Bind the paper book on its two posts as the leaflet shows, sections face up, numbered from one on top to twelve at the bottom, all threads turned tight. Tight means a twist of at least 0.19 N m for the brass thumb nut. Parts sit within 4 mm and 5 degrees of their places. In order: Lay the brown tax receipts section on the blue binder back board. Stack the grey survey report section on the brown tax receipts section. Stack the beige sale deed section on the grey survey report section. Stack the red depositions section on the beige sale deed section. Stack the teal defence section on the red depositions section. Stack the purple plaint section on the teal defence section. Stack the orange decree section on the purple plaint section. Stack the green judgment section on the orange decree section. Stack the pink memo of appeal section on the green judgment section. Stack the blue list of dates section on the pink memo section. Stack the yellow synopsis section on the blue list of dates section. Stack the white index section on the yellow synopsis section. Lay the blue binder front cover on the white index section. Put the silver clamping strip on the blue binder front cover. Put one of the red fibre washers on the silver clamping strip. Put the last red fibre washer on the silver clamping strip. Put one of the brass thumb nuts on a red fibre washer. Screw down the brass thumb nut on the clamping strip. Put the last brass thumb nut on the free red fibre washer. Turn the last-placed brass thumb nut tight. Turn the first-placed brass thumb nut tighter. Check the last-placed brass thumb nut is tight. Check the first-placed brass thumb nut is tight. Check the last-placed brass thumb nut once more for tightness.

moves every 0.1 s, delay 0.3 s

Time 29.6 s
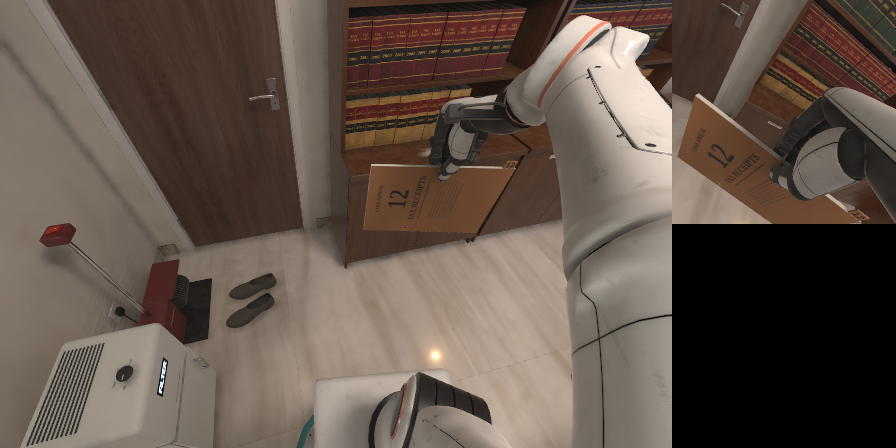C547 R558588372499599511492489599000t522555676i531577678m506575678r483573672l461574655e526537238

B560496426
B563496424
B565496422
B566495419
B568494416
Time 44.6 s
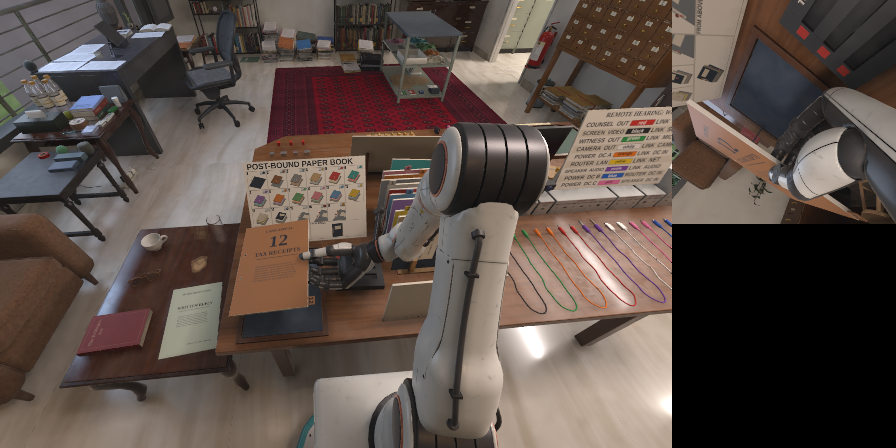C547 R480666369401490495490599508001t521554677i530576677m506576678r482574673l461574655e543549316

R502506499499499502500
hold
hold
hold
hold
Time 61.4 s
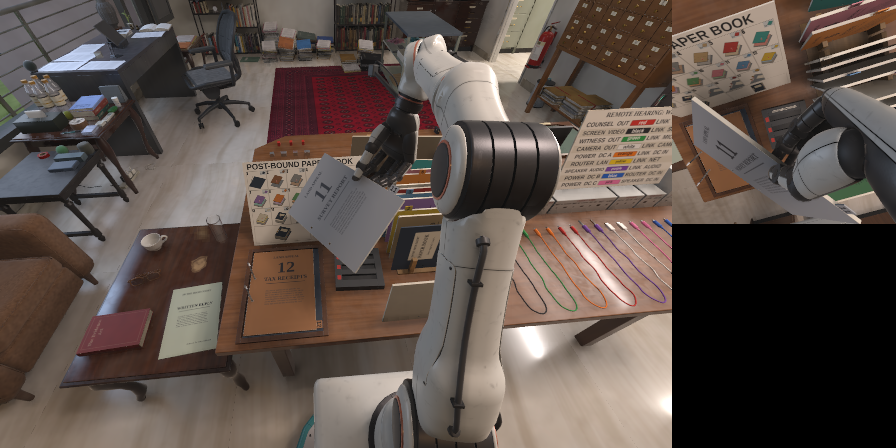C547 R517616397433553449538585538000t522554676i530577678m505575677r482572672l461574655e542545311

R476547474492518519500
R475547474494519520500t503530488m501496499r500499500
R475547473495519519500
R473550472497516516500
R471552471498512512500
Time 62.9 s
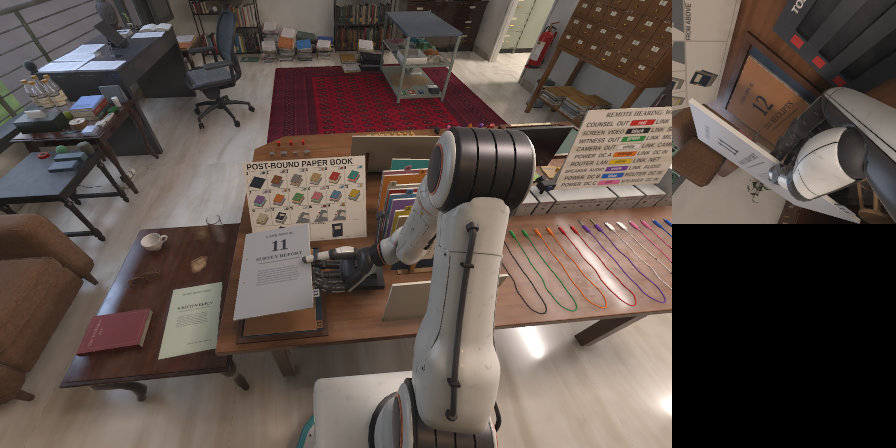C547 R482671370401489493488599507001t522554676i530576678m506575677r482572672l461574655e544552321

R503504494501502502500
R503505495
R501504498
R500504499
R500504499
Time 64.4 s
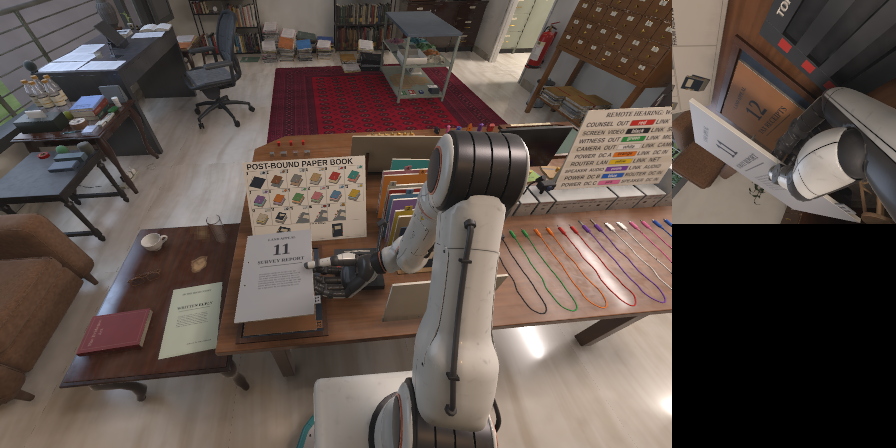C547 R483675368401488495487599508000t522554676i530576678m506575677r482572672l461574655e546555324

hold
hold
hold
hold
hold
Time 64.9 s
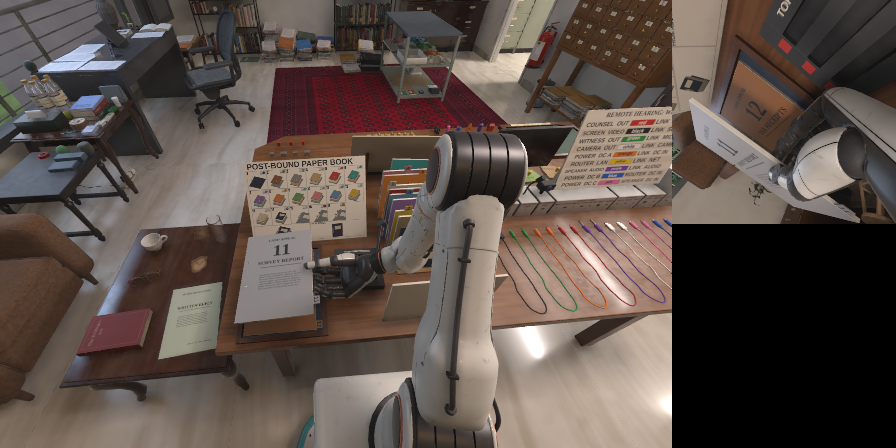C547 R483676368401488495488599508001t522554676i530576678m506575677r482572672l461574655e546556325

R501499499
R502499499
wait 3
R500501499501500493500t501517494i499490496m500498499r500499500
R499503499501500485500t500502500i500499500m500499500r500499500
R497503498502500483500t500499500i500501500m500501500r500501500l500501500
R497504498502500483500
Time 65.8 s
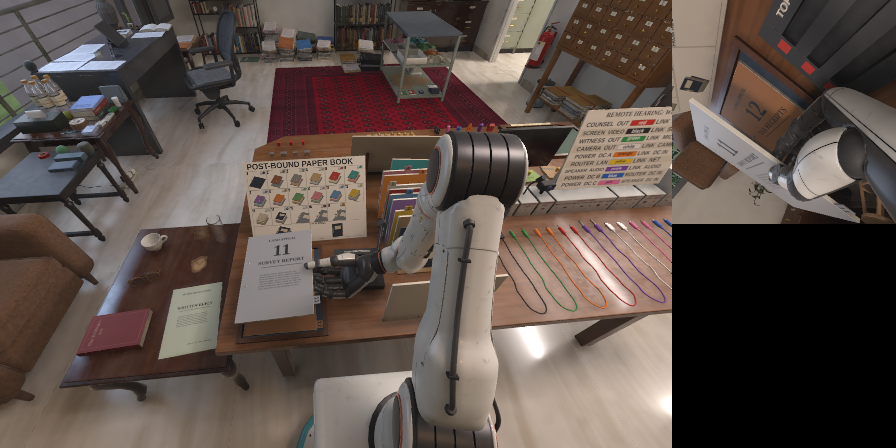C547 R483676368401488495488599508001t522554676i530576678m506575677r482572672l461574655e546556325

R497505499501500482500i500501500m500501500l500502500
R497505498501500481500l500501500
R496505498501500482500t500495500i500506500m500506500r500505500l500506500
R495505498501500482500t500497500i500505500m500505500r500506500l500506500
R495506498501499481500t500493500i500508500m500509500r500509499l498513500
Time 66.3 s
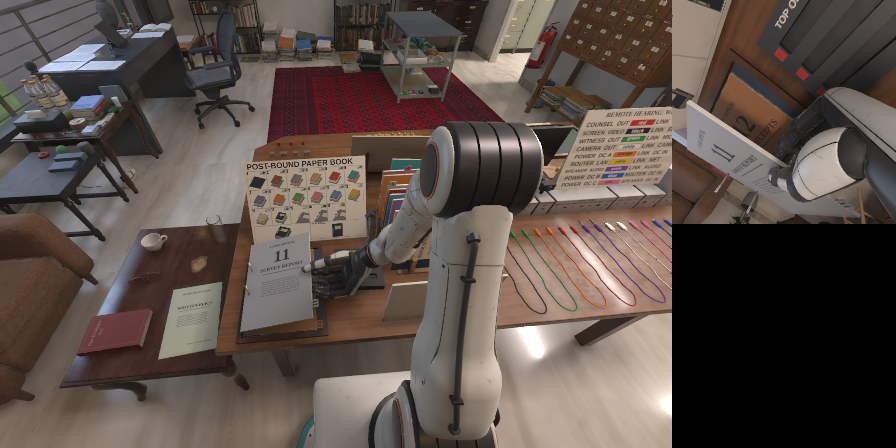C547 R482681368402519495518598511004t522552677i530578678m506577677r482575673l461576655e539546313

R495506498501499482500t500499500i500502499m500503500r500509499l500508500
R495505499502500482500t500497500i500504499m500504500r501506500l500507500
R495503499502500482500m500502500r500505500l501503500
R495500498501500482500i499502500m500502500r500502501l500503500
R496498499501500483500m500501500
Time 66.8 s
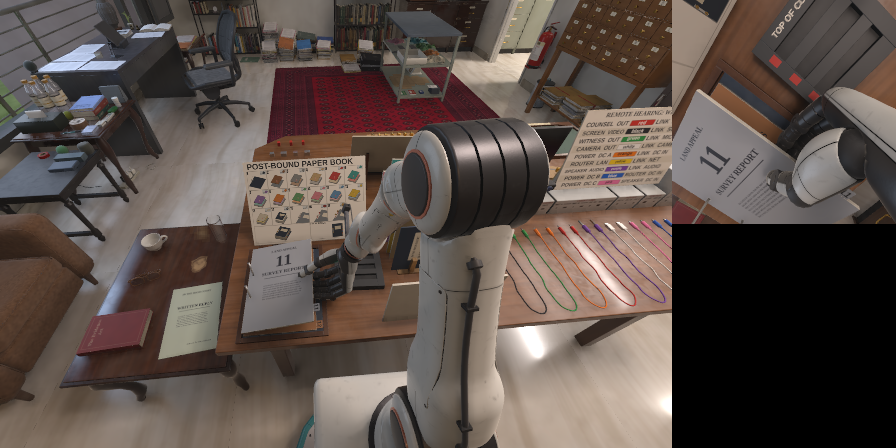C547 R481686368414551495550586513019t522546677i530587678m506586678r482585672l460588655e531541303

R507498501501500489500
R519498502501500496500
R526498502i500498500
R525496502500499499500t499501500i501500500r500499500l500499500
R519483502500494496500t500504499i500499500m500499500
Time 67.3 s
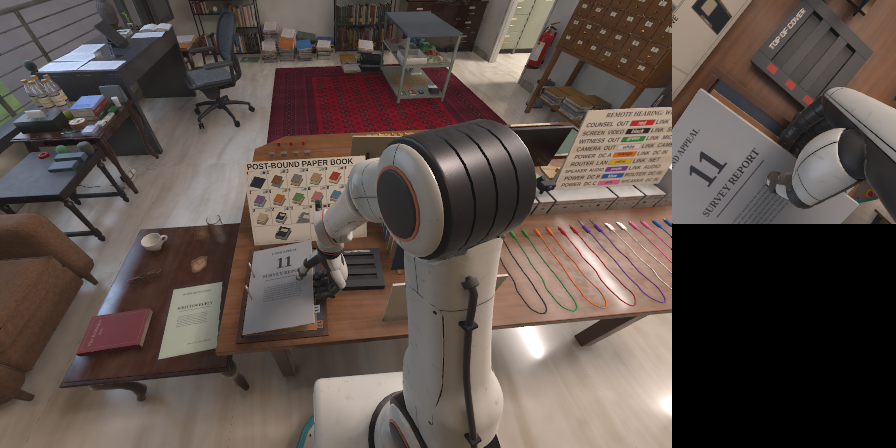C547 R481687368432573498572567515023t522545677i529591678m506588678r482589673l461592655e526539297

R513467503501489493500t500501500i500498500
R513455506502484490500t500502500i500498500l500499500
R516449507503481488500t500505499i500497499m500499499r500499500l500499500
R523449509503480487500t499500500i500499500m499500500
R528453511504479488500t500502499i500498500m500499500r500498500l500499500
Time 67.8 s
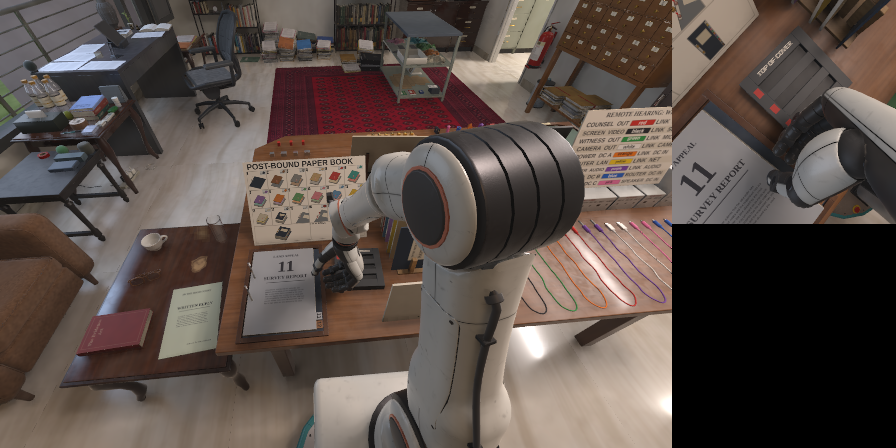C547 R492680369437577493574563522020t522547676i530589678m506588678r482588673l461591655e530536292

R534457513505479489500t500498501i500501501m500501501
R539462513506479489500t501503500i500499500m500499500l500499500
R543469514507480489500t500499501i500499500l500499500
R547473515509480490500t500501500i500497500r500499500l500499500
R549477515509479491500t500504499i500496499m500498500l500499500
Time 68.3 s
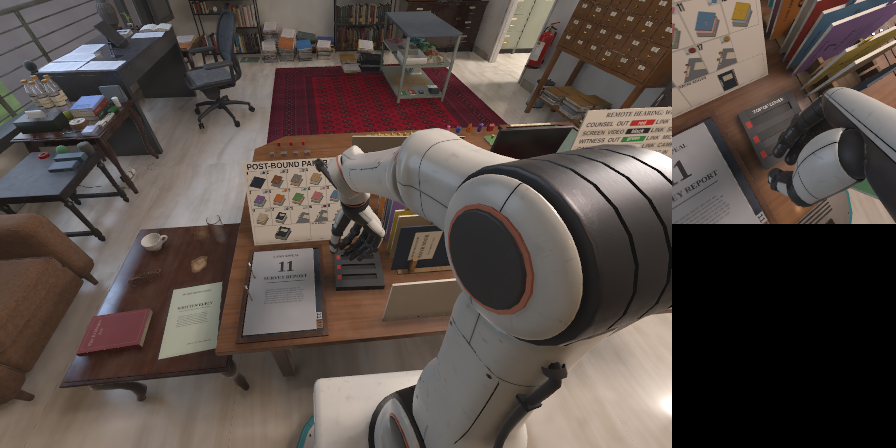C547 R507654375461590480572543554016t521549676i530586678m506587678r482586673l461590655e535533277

R550479514510480491500t500499500i500499500l500499500
R551480514511480492500t500499500m500498500l500499500
R550481513511480493500
R546483513511482494500
R539487511510486495500
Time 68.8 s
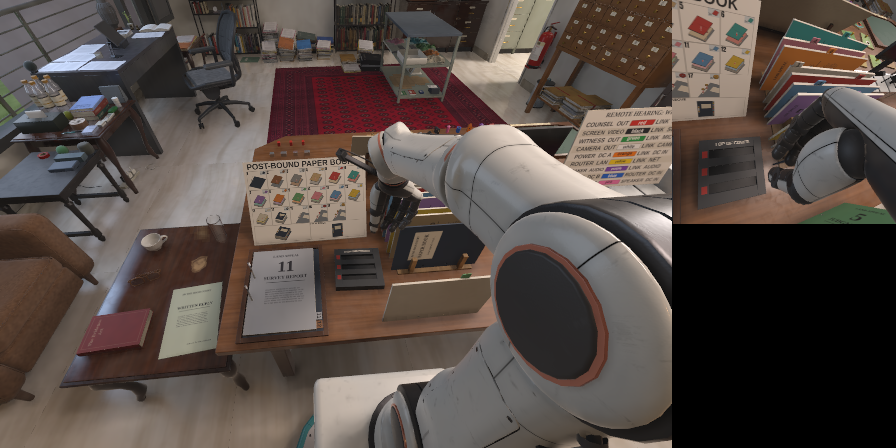C547 R534641383485598484550521584011t522552676i530583678m505585678r482585673l461588655e538532267

R535490509509488496500
R532492508508489497500
R530493508508489498500
R529496508508490498500
R527499508507491498500
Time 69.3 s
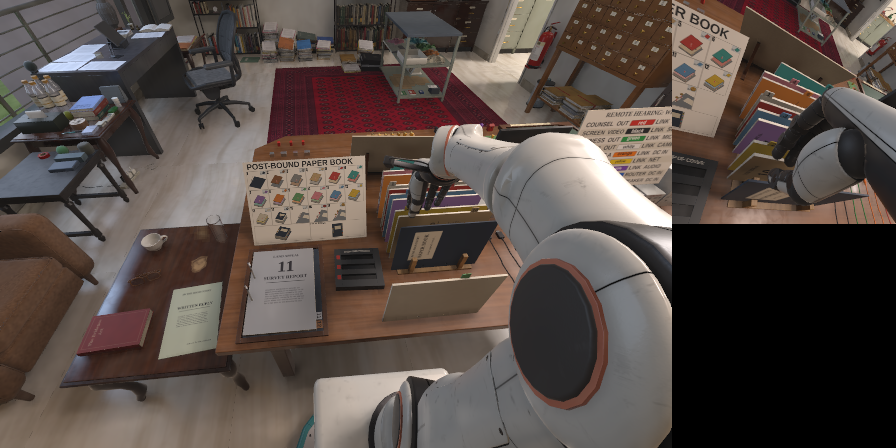C547 R557633390497600499522502597013t521550676i530584678m505584678r482585673l461588655e537532263

R527502508507491499500
R527502508507490499500
R527505508507490499500
R527509509507489500500
R523511507507491500500
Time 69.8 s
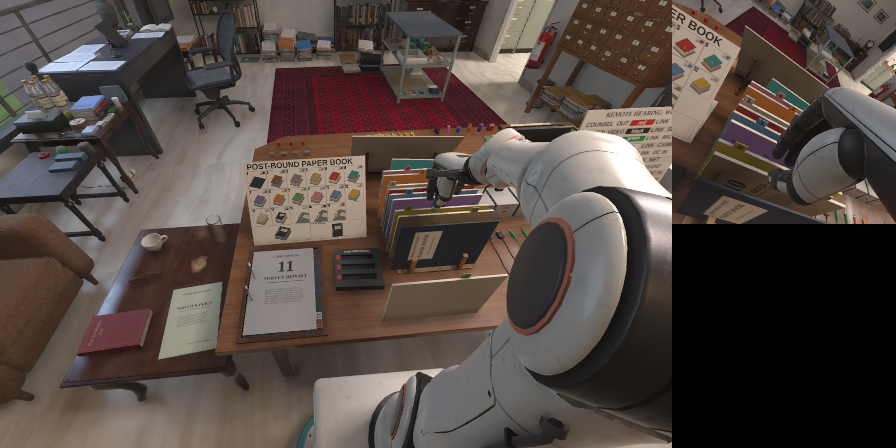C547 R573632396499599512503488599013t521550676i530584678m505584678r482585673l461588655e539532268

R516508505505494500500
R507505502503497500500
hold
hold
hold
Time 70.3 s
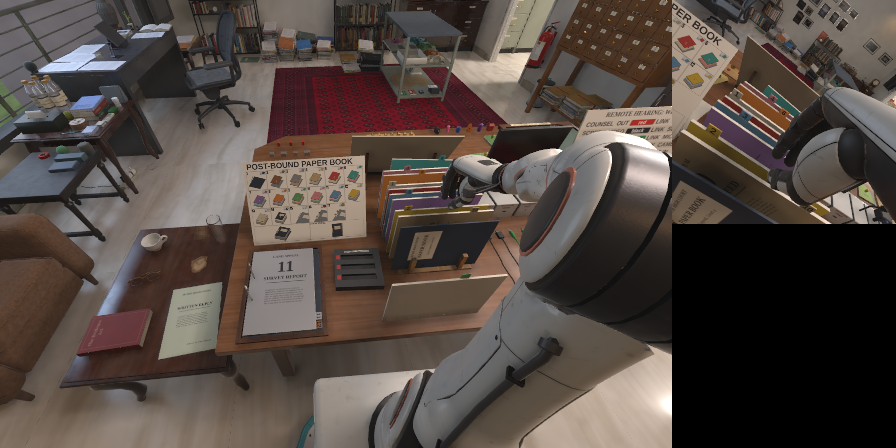C547 R585636400496597522485477596013t521550676i530584678m505584678r482585673l461588655e547534278

hold
hold
R499500499
R498500498
hold
hold
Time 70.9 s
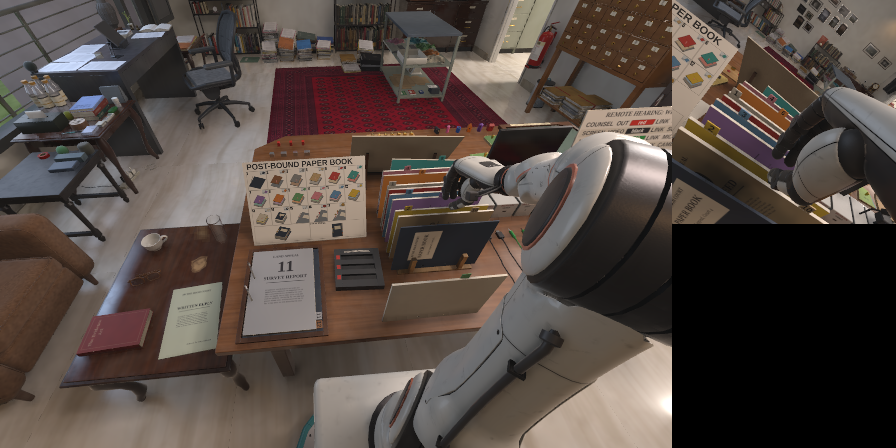C547 R586636401496597523485476596013t521550676i530584678m505584678r482585673l461588655e547534279

R500500500
hold
R499505498499500500500
R499514496498500500500
R499519496498499499500
R499518498
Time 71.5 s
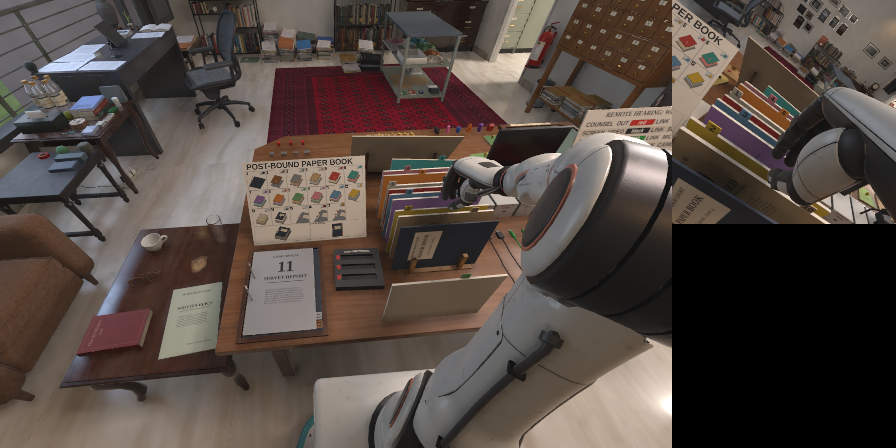C547 R586637401496597523485476596013t521550676i530584678m505584678r482585673l461588655e547534279

R500514499499500500500
R500512499
R500510499
R499510499
R500509499
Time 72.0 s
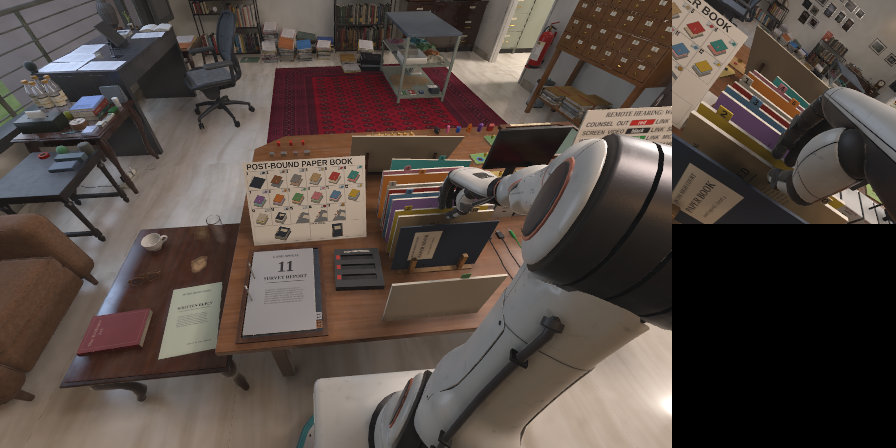C547 R585645399496598520484479597013t521550676i530584678m505584678r482585673l461588655e549535282

Rm500503502
R499506500t500503500i500495500m500499502r500495500l500495500
R499505500
R499504500499500500500t500504500i500494500m500499502r500494500l500495500
Rt500499500i500494500m500504502r500495500l500495500
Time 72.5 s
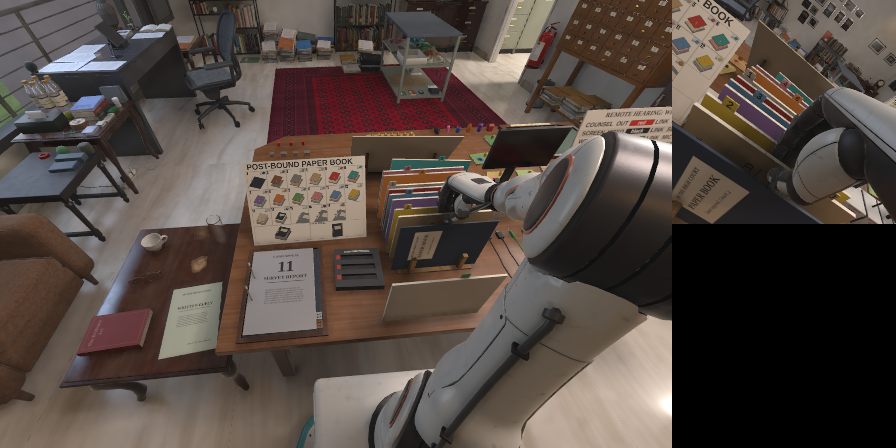C547 R585649399496598521484479596011t521550676i530584678m506580676r482585673l461588655e550535284

Ri500494499r500495500l500495500
Rt501510497i500495498m500501500r500496500l500495500
Rt502522493i499492496m500498500
Rt503531488i499487494m500495498
Rt503528489r501494498
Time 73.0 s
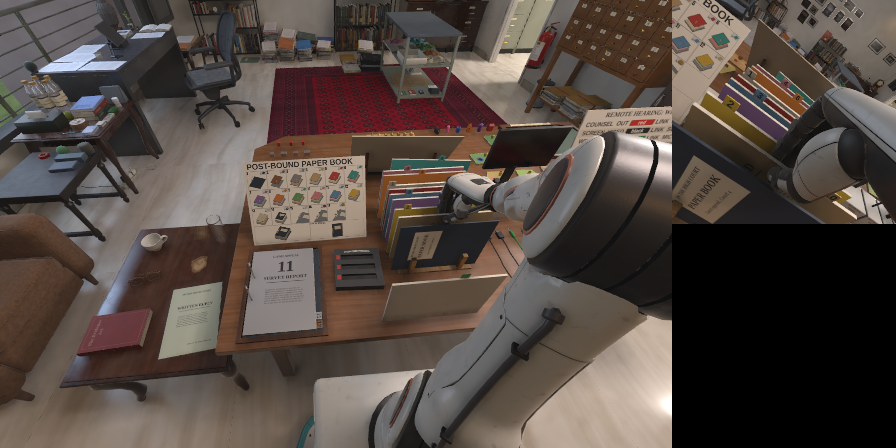C547 R585649399497598521484479596004t522551676i530576679m506577676r482576673l461579655e550535284

Ri499485494m500495498r501494497
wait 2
R500495500
R500485500
R499469500
R497456499
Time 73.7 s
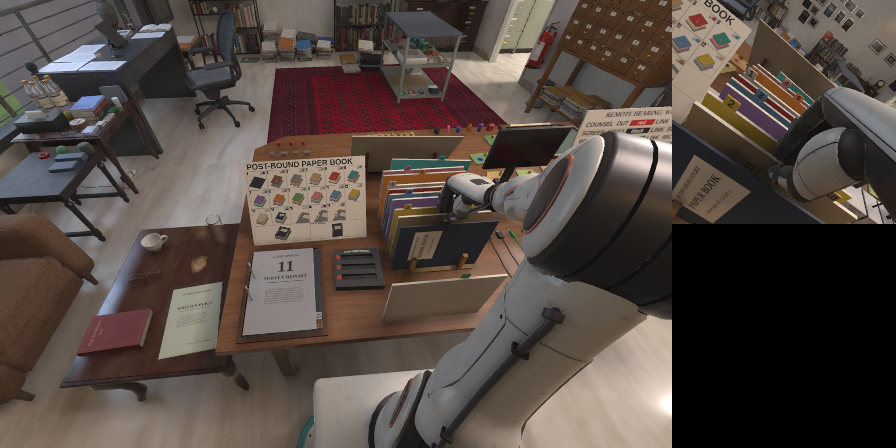C547 R585649399497598521484479596000t522555676i530577678m506576676r482574673l461576655e550535284

R491445498
R484439497
R478438496
R473441495
R471442496499501500500i499484493r500498499
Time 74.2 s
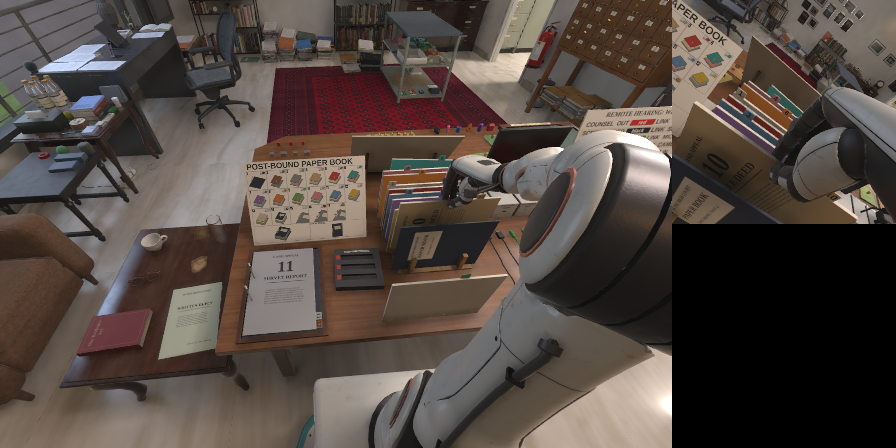C547 R583632399496598520484479597000t522555676i530577678m506576676r482574673l461576655e545533276

R472443496496502500500
R474450498492505500500
R478458499488509500500
R479461500485511500500
R478461499483513500500
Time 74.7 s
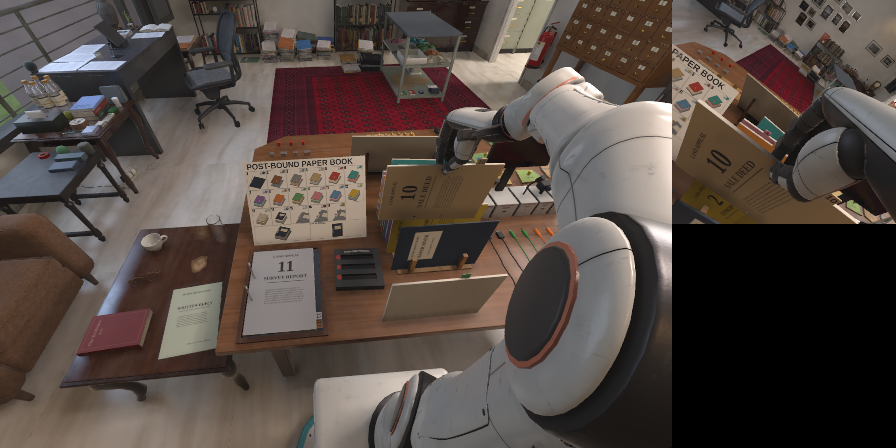C547 R570600397498598518486482597000t522555676i530577678m506575676r482573672l461576655e536532262

R474465497481515501500
R468473494480517502500
R464486490479517504500t501527490r501497499
R464504487479516506500
R467521486479516507500
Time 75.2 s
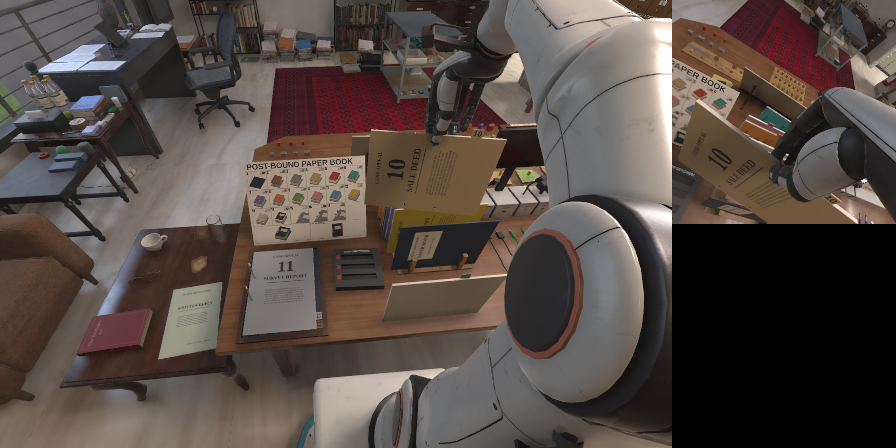C547 R557580395498600491509509599000t522555676i530577678m506575676r482573672l461576655e539532268

R471531486479516508500
R474536487480516510500
R476539488481516511500
R477540489482516512500
R478540490483516513500
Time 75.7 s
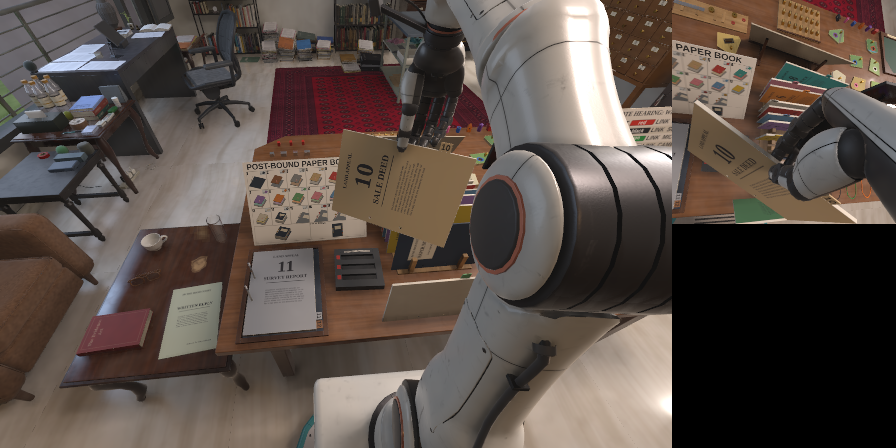C547 R538584387479589460536545581000t522554676i530577678m506575676r483573672l461576655e539534283

R479541491484516514500
R479541491485516515500
R480541491486517516500
R480543490488517517500
R481543490489517517500
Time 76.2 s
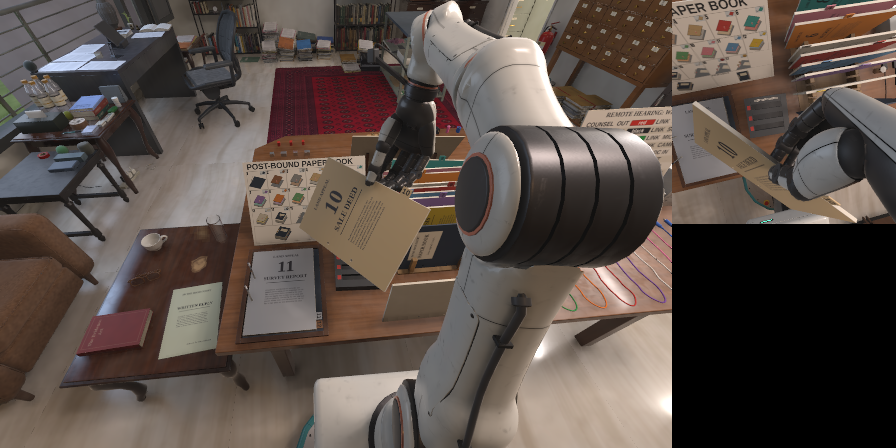C547 R523605381446565446542576549000t522554676i530576677m506575676r483573672l461576655e540536292

R480544490490518518500
R480544490492518518500t501529488i498486495r500498499
R479543490493518518500
R479543490494518519500
R478546489496518520500
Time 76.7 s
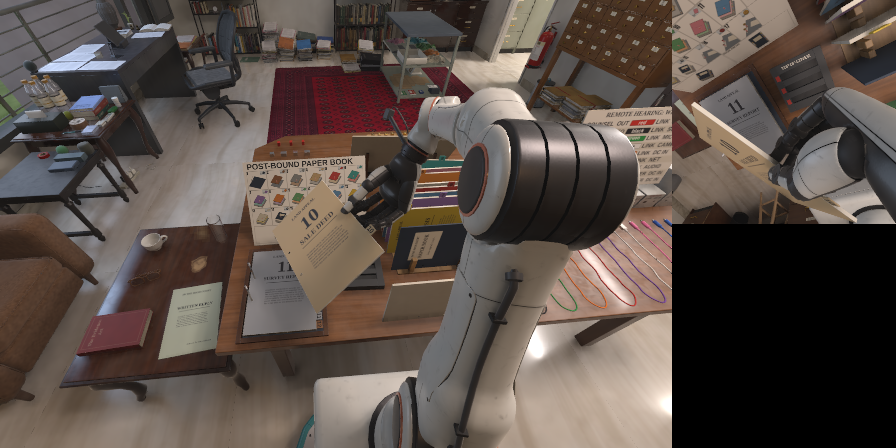C547 R510627377415530457525595517001t522554677i530576677m506575676r483572672l461576655e543539298

R477547489497517518500
R473550488498514513500
R471551489499510508500
R475543491499505504500
R483530494
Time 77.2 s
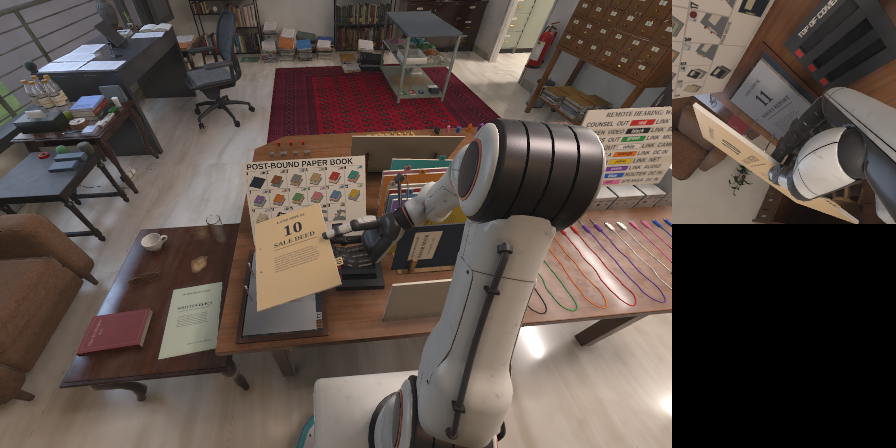C547 R496650373401492485491599505001t522554677i529576678m506575675r482572672l461576655e548545309

R489519495
R494509497
R498503498500501499500
hold
hold
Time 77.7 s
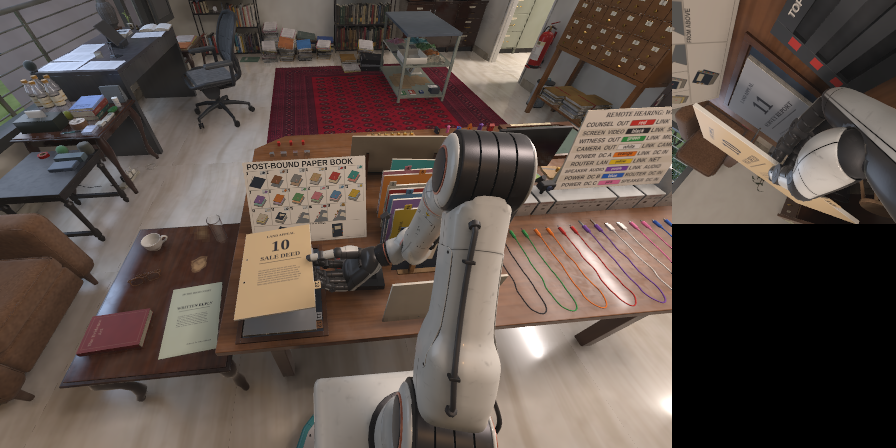C547 R484670370402483493483598505000t522554677i529576678m506575675r482572672l461576655e547555324

hold
hold
hold
R501498499
Rr500499500
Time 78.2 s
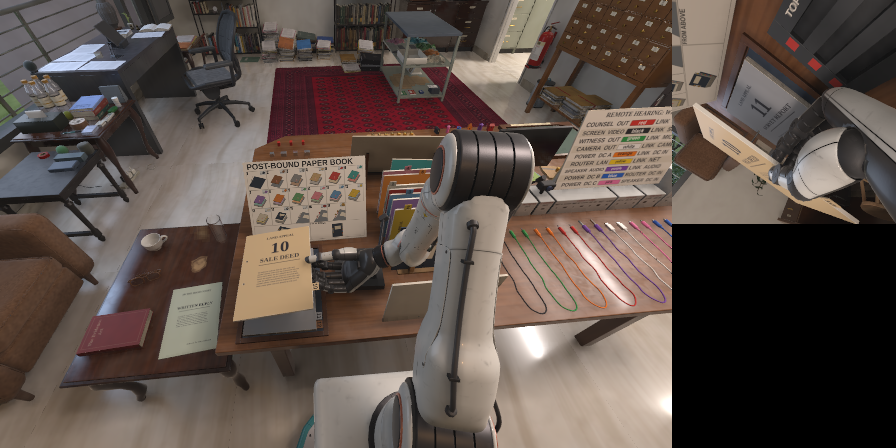C547 R484671370401485494484599505000t522554677i529576678m506575675r482572672l461576655e546555323

hold
hold
R502501498502501502500
R503503497503502503500
R502504497502501502500
R501504499
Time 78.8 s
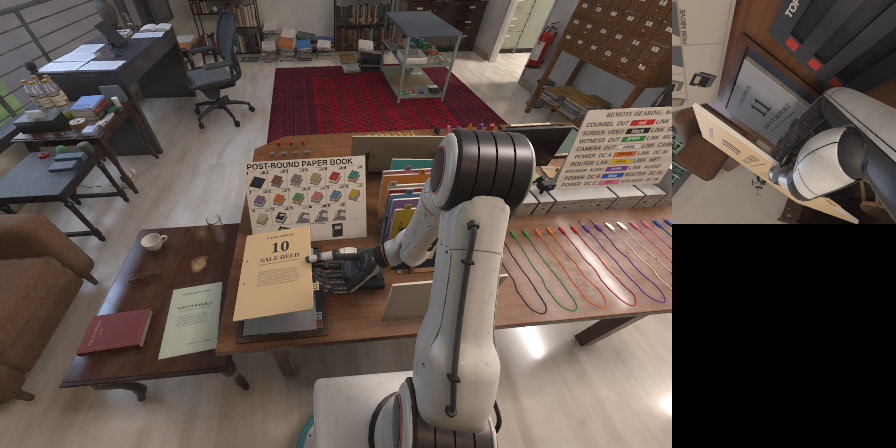C547 R484671370401484494484599505001t522554677i529576678m506575676r482572672l461576655e546554323

R500505499
R500505499
R499504499
R499502499
R500501498
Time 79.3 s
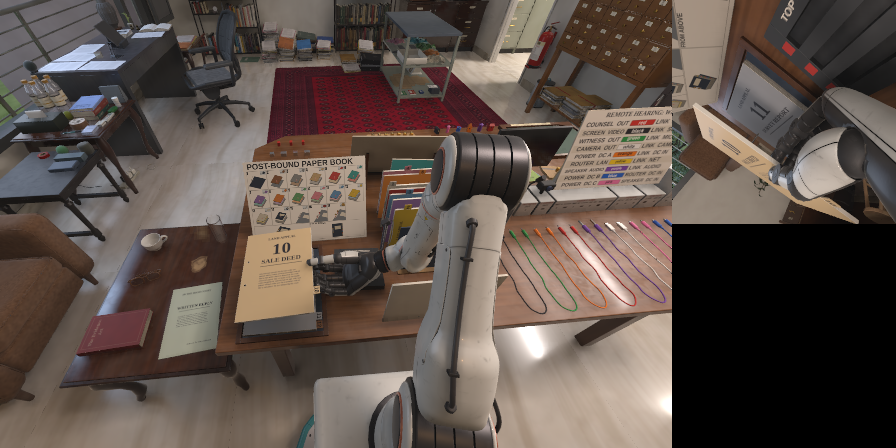C547 R485674369402483495483598508001t522554677i529577678m506575676r482572672l461576655e548556325

R502500498
R503500499
R502500501
R500500501
R499500501
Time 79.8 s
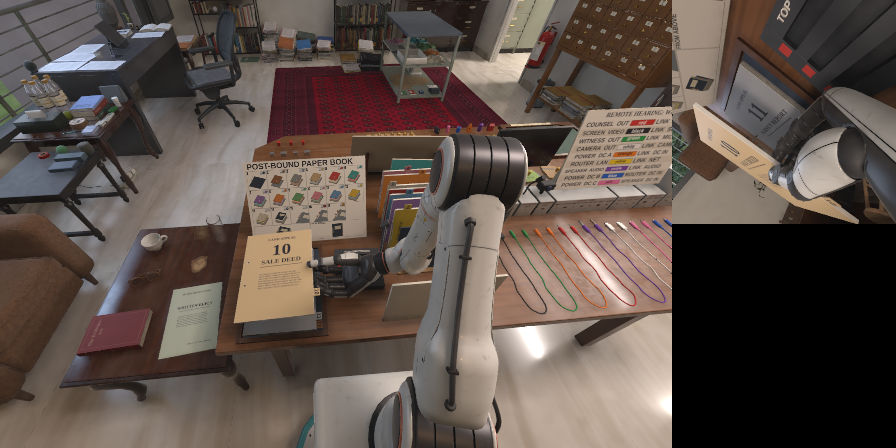C547 R485675369402483495482598508001t522554676i529577678m506575676r482572672l461576655e548558327

R499500499
R500500498
hold
hold
R500499499
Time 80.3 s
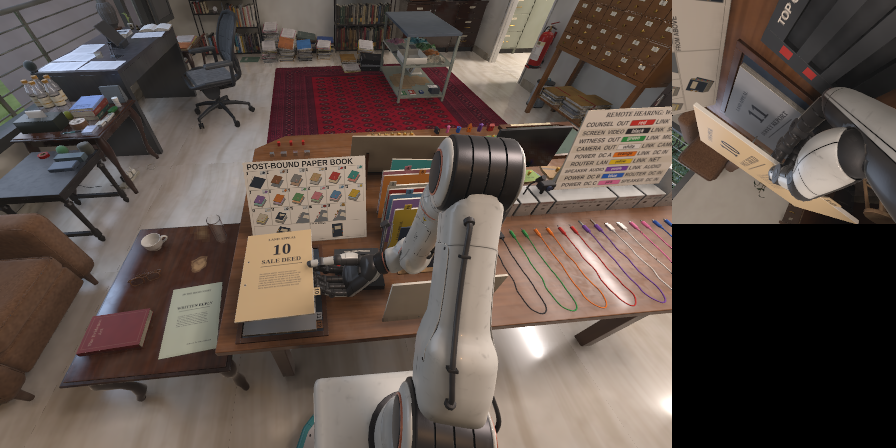C547 R485676369402483495482598508001t522554676i529577678m506575676r482572672l461576655e548558327

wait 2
Rt500529487m501497499
R501499498
R500499498
R499499499
R500499499
R502499498
R503499499
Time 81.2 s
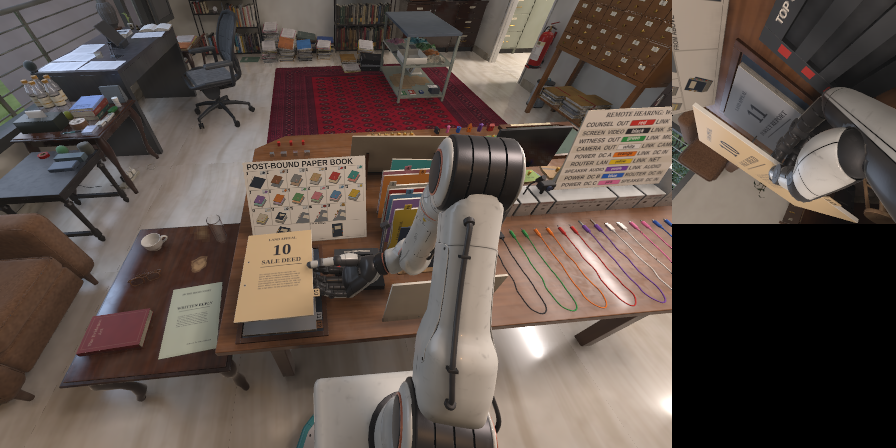C547 R484676369402483495483598508001t521554676i529577678m506575676r482573672l461576655e548558327

R503499500
R502499501
R501500501
R500500499
hold
